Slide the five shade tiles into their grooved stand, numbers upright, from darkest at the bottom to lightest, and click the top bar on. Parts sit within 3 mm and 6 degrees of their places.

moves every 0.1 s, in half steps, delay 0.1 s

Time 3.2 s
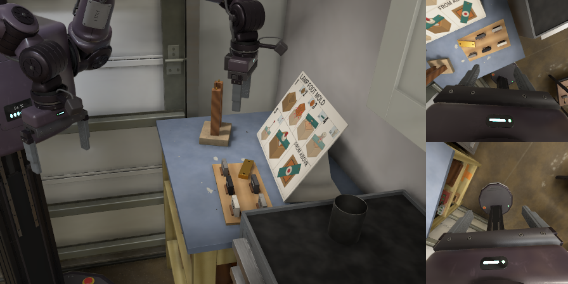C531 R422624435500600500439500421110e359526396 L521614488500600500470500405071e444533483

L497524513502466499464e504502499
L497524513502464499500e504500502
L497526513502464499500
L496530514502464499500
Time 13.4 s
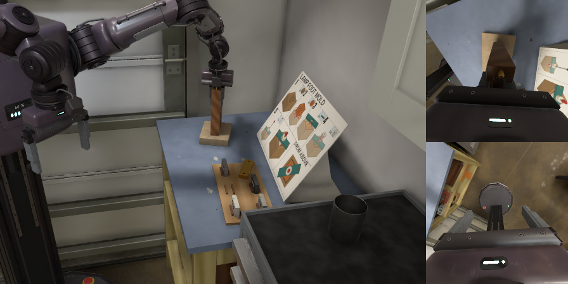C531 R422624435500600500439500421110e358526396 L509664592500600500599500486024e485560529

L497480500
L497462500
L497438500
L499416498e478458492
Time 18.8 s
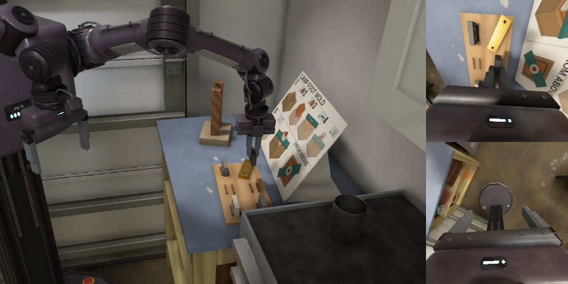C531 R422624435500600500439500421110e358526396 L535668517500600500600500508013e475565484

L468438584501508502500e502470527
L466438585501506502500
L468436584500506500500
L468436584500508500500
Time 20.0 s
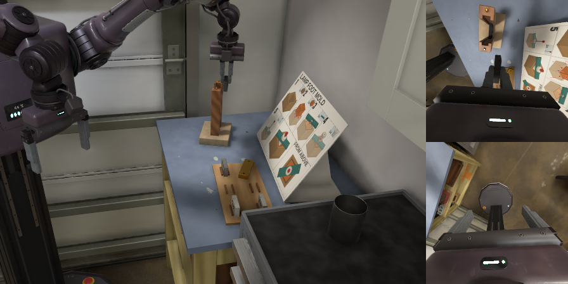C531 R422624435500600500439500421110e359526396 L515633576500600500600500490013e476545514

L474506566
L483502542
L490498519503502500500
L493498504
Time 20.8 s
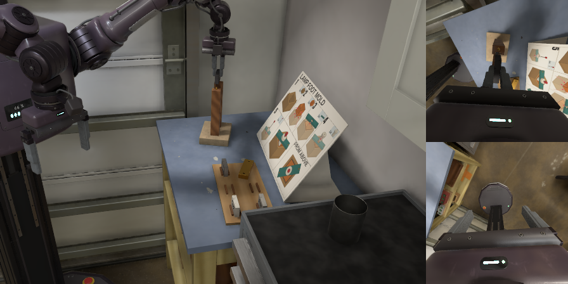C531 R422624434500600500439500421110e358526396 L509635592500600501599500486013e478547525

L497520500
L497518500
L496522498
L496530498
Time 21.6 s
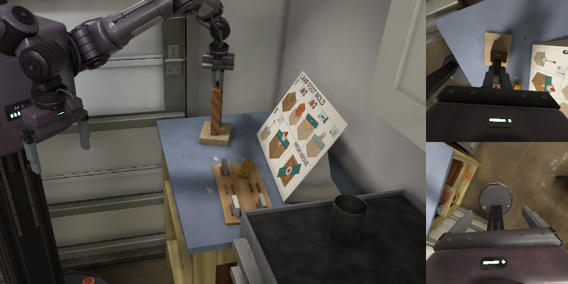C531 R422624435500600500439500421110e358526396 L509650592500600500599500486013e483555526

L497552500
L497536500
L496518498
hold
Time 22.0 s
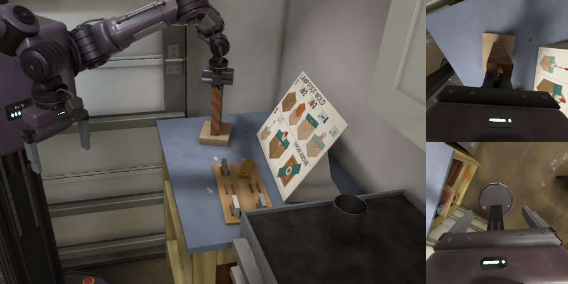C531 R422624435500600500439500421110e358526396 L509663592500600500599500486013e485560529

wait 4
L497496500
hold
hold
hold
L497496500499500498511
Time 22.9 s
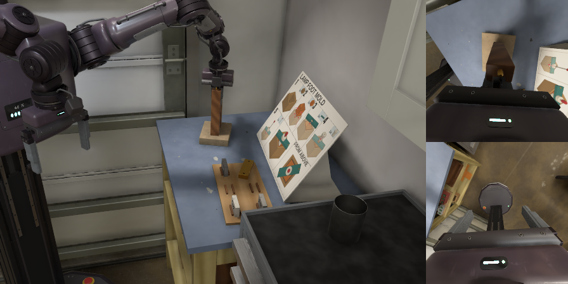C531 R422624435500600500439500421110e358526396 L509663592500600500599500486013e485560529

hold
L494498499500500500500
hold
L497498500
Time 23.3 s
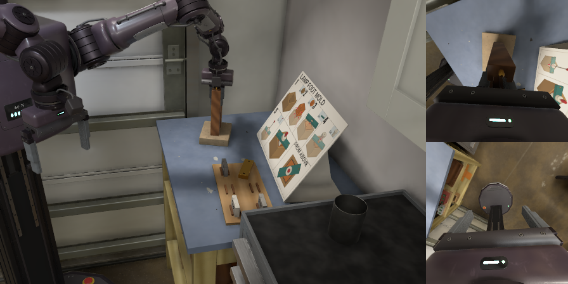C531 R422624435500600500439500421110e358526396 L509663592500600500599500486024e485560529

hold
L497488500
L497472500
L497448500
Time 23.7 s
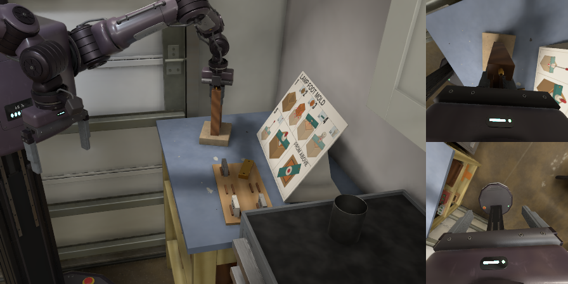C531 R422624435500600500439500421110e359526396 L509662592500600500599500486024e485560529

L496424498
L496408495
L498400491
L500416469500498500510e473456473
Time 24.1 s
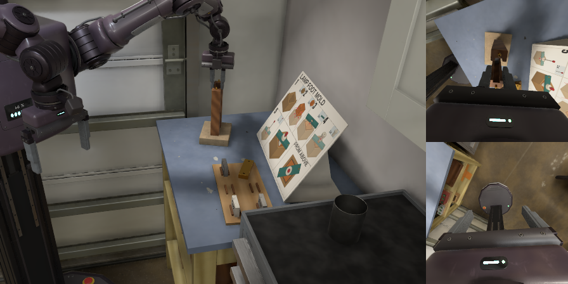C531 R422624435500600500439500421110e358526396 L509644592500600500599500486024e482553526

L503450435500494500500
L506480410500490500500
L507504398500488500500
L506524401498490501500
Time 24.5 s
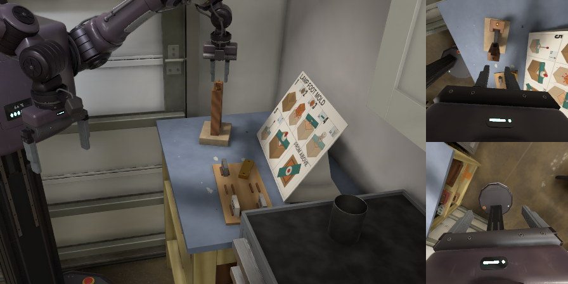C531 R422624435500600500439500421110e359526396 L511635576501600500600500491034e476545514

L507542411498490501500
L506556420500490500500
L504564424500490500500e494520453
L504568427499490498500
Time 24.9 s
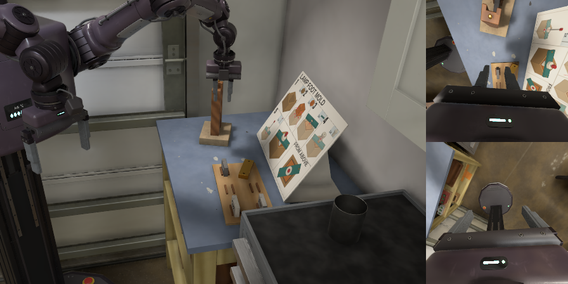C531 R422624435500600500439500421110e359526396 L513646557500600500600500499034e474548499

L504570427499490498500
L504570427500492500500
L505570428500492500500
L505572434500492500500
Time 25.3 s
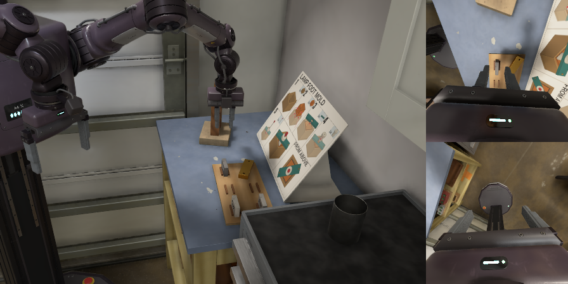C531 R422624435500600500439500421110e359526396 L514662540499600500600501506034e474554490

L504572445499492498500e505532481
L502562462499492498500e508528491
L499544480500494500500e509524495
L498526491500496500500
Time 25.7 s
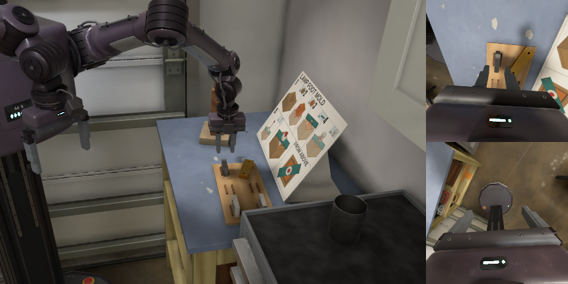C531 R422624435500600500439500421110e359526397 L515677529499600500599501513034e475562486

hold
hold
hold
hold
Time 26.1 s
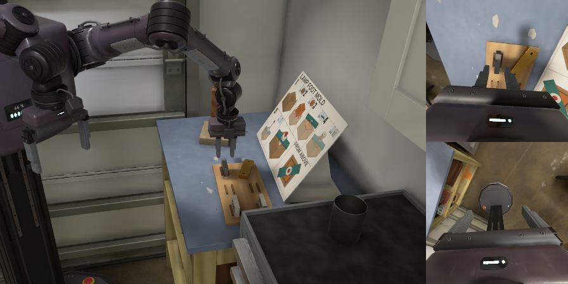C531 R422624435500600500439500421110e359526396 L515680529499600500599501514034e476564485

L498510501502502499500
L498522501502506499500
L497530500500506500500
L497534500499504498485
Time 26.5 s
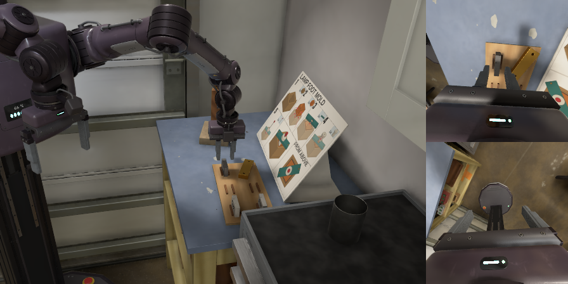C531 R422624435500600500439500421110e359526396 L515683529500600501599500511034e476566485

L496530501
L497522500500500500500
L497512500
hold
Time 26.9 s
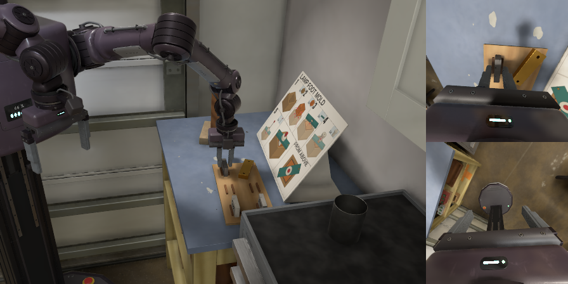C531 R422624435500600500439500421110e359526396 L515690529500600500599500510019e478571486

hold
L497496500500500500481
hold
L497498500
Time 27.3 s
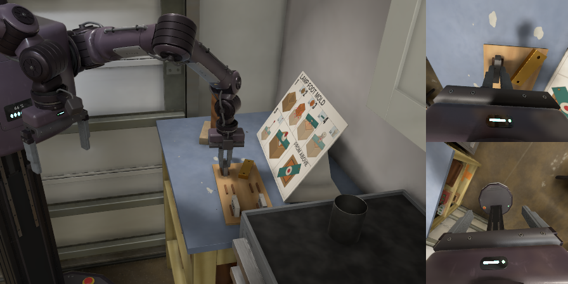C531 R422624435500600500439500421110e359526396 L515690529500600500599500510013e479571486

hold
L497496500
L497480500
L497462500
L497438505e484458500
L496418514
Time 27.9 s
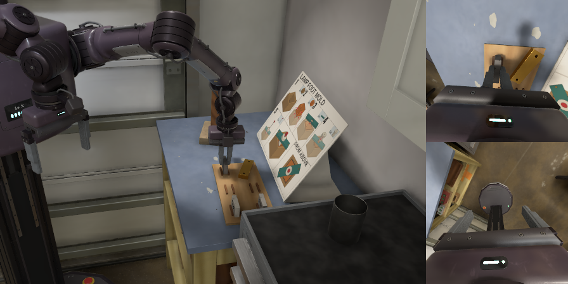C531 R422624435500600500439500421110e359526396 L515686529500600500599500510013e477568485

L494410531500504500500
L491412546500508500500
L492416556500508500500
L491420562500508500500e497462531
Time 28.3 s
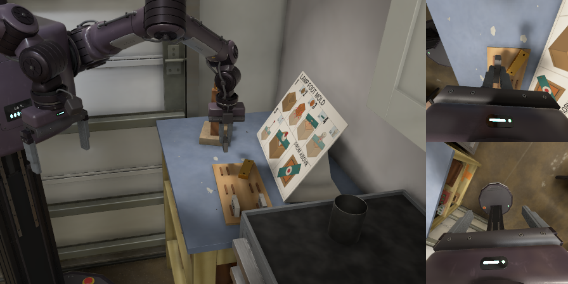C531 R422624435500600500439500421110e359526396 L515667536500600500600500507013e474558487

L491422565500508500500e498464535
L491422565500508500500e498468535
L490422563500508500500e497470537
L491422565500508500500
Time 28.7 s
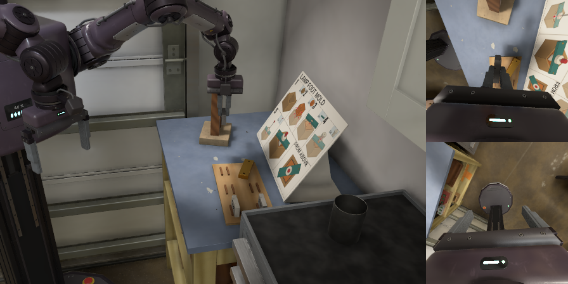C531 R422624435500600500439500421110e359526396 L513650550500600500600500501013e473550494

L490432573500510500500
L488446583500510500500
L487466591500508500500
L488484595500508500500
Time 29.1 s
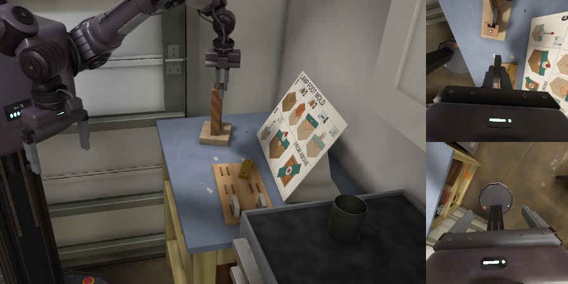C531 R422624435500600500439500421110e359526396 L512635566500600500600500494013e473544505

L488498593500508500500
L488506583502508499500
L490504560502506499500
L493500539
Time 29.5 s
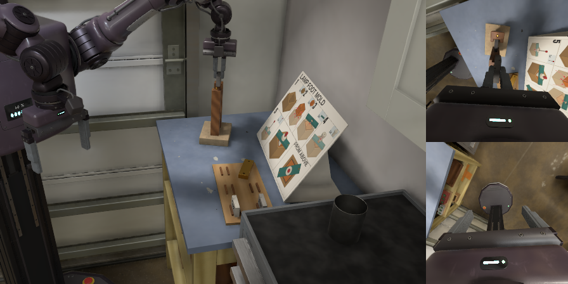C531 R422624435500600500439500421110e359526396 L510634587500600499599500487013e477546521

L494500518e500500518
L495498504
hold
hold
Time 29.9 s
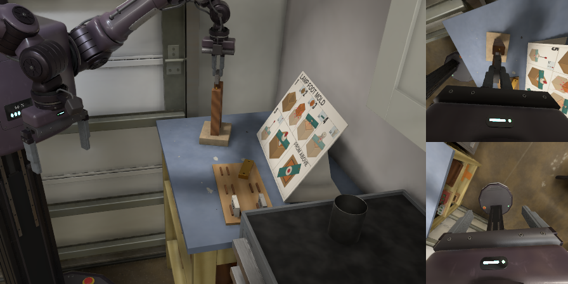C531 R422624435500600500439500421110e358526396 L509635592500600500599500486013e478546526

L497510500500502500500
L498522501
L498522501
L497518500
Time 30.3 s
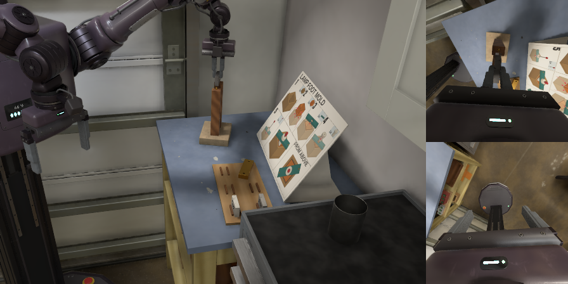C531 R422624435500600500439500421110e359526396 L509637592500600500599500486013e479548526

L494520499
L496530498
L497546500
L497562500
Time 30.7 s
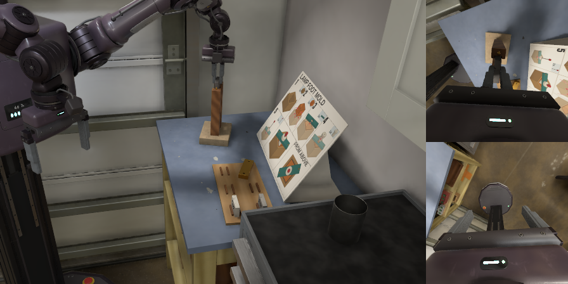C531 R422624435500600500439500421110e359526396 L509643592500600500599500486013e480550526

L497568500
L497566500e515530511
L497552500e510524510
L497536500e508518506
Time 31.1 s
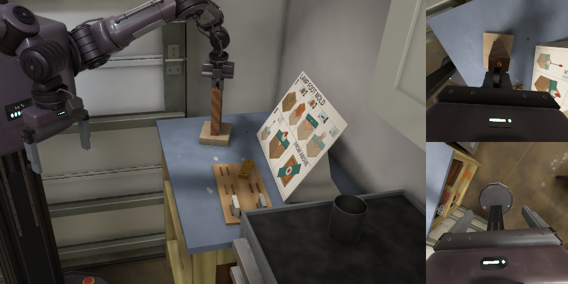C531 R422624435500600500439500421110e358526396 L509658592500600500599500486013e484557528

L494518499
hold
hold
hold
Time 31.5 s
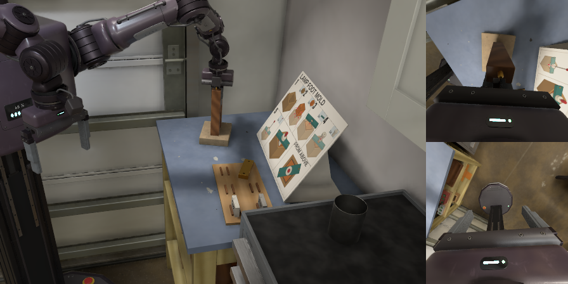C531 R422624435500600500439500421110e358526396 L509663592500600500599500486013e485560529

L497496500500500500511
hold
hold
hold
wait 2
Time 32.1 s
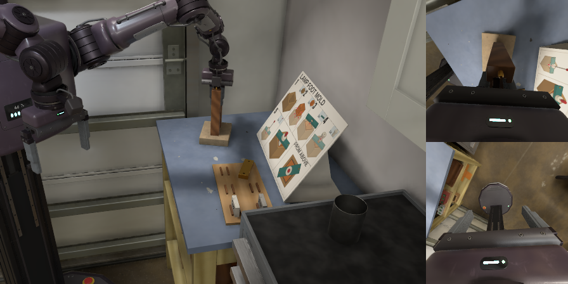C531 R422624435500600500439500421110e358526396 L509663592500600500599500486024e485560529

L497490500
L497472500
L496446498
L496420498
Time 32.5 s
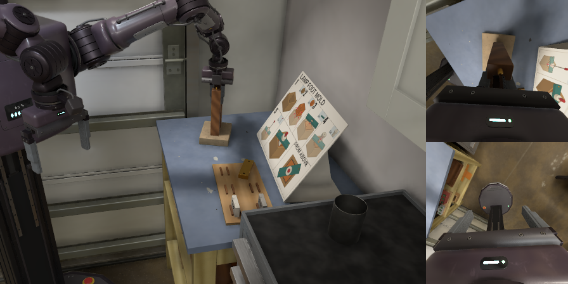C531 R422624435500600500439500421110e358526396 L509661592500600500599500486024e485559529

L497404497
L496396498e472452492
L502406483500500500510e470454483
L510428453500498500500e474464462
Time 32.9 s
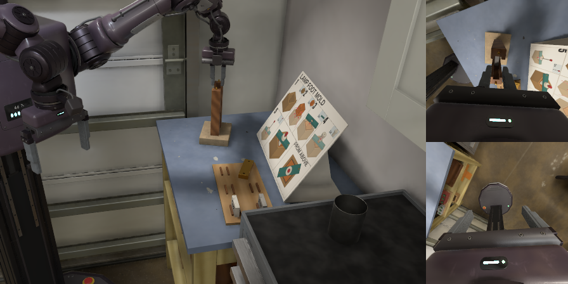C531 R422624435500600500439500421110e358526396 L509641592500600500599500486024e480549526

L518456425500496500500e478476445
L524482407500494500500e483486436
L526504400500494500500e488498435
L526520400498494501500e490504438
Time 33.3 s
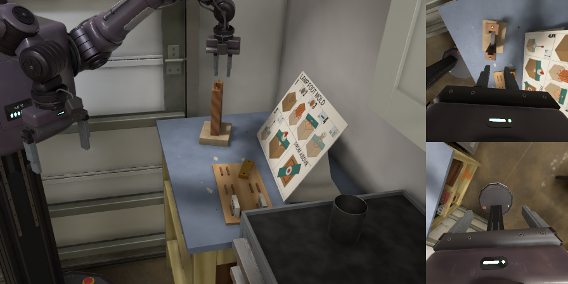C531 R422624435500600500439500421110e359526396 L514630577501600500599499489034e474543514

L525530404498494501500e490508444
L523536408500496500500
L523540408500496500500
L524542407499494498500
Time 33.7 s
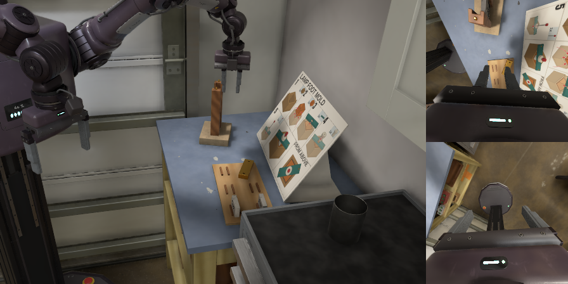C531 R422624435500600500439500421110e359526396 L520637556500600500600500493034e472545501

L524542407499494498500
L524542410500494500500
L524542410500496500500
L524544410499496498500e497518474
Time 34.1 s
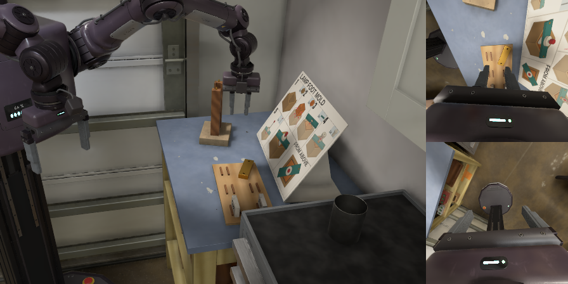C531 R422624435500600500439500421110e359526396 L526647535500600500600500497034e471549491

L524544410499494498500e498518478
L523542411500494500500e501524479
L524542410500494500500e503526479
L524542407499496498500e506528482
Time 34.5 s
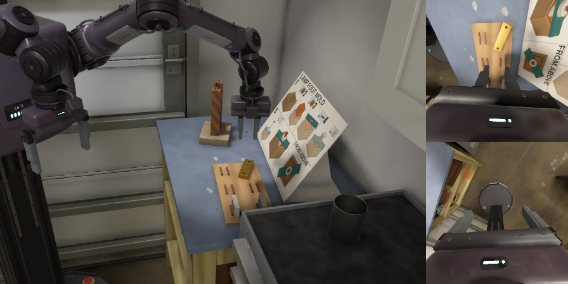C531 R422624435500600500439500421110e359526397 L532657515499600500600501501034e470554485

L526542409499496498500e507534484
L525542411500494497500e509550477
L522546417499494498500e511564473
L518552425500496500500e513570479
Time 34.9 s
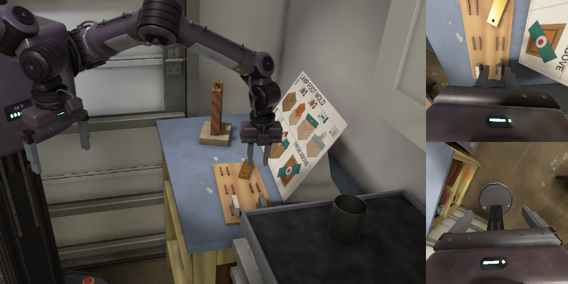C531 R422624435500600500439500421110e359526396 L538667494500600500600500506034e471562481

L514550444500496500500e515564490
L506542469499496498500e509544495
L501526492e507530499
hold
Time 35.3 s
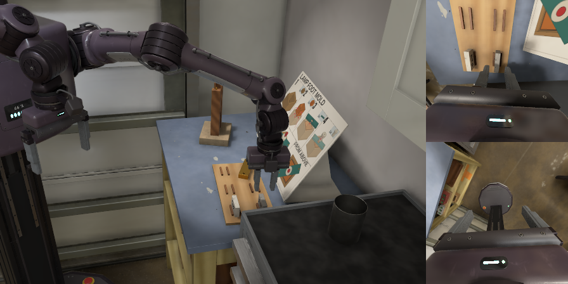C531 R422624434500600500439500421110e359526396 L542678482500600500600500509034e473574477

hold
hold
hold
L496510501500498500500
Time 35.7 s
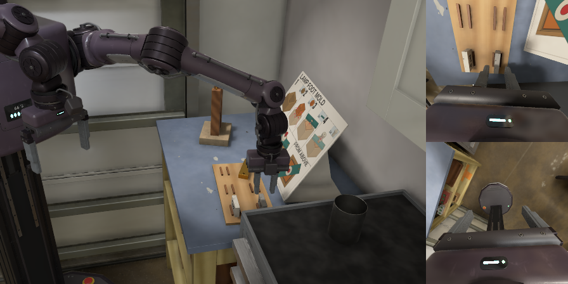C531 R422624435500600500439500421110e358526396 L542680482500600500600500509034e474576477

L496524501
L497532503500498500500e508534501
L498532501500498500485e506540498
L497530500e506532501
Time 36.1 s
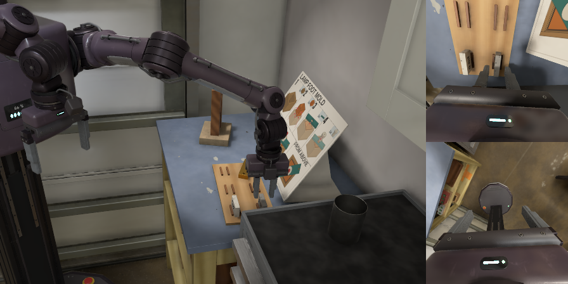C531 R422624435500600500439500421110e359526396 L541684482500600500599500511034e474580477

L494522499
L496510501
hold
hold
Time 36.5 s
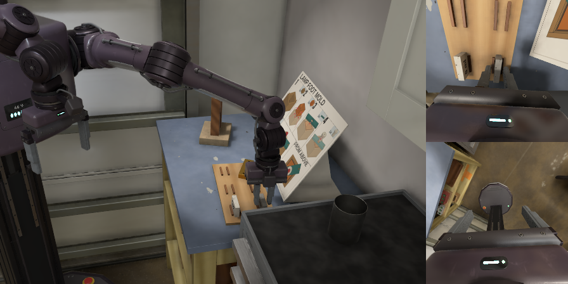C531 R422624435500600500439500421110e359526396 L541690482500600500599500511020e475584477

L498498501500500500481
hold
L497498500
hold
